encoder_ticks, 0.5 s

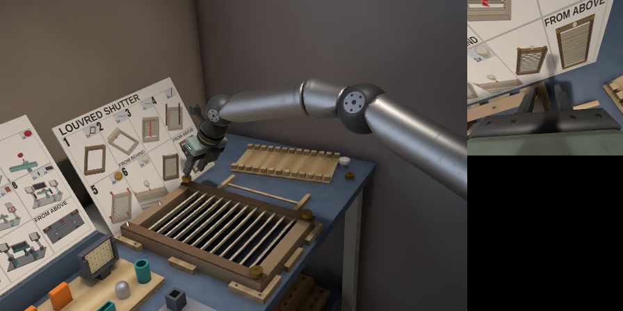R joints 24 70 36 42 -36 44 16, 857 -146 872, 52 -1 -85, -22 -97 -12, 39. Torso joints 474. Base. Camera 117 687 1459, 52 -72 -45, -83 -55 -8
2317,2843,2458,2531,1638,2544,2227,39,474,0,0,2048

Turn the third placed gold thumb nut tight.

2286,2872,2458,2474,1643,2572,2208,38,473,0,0,2048
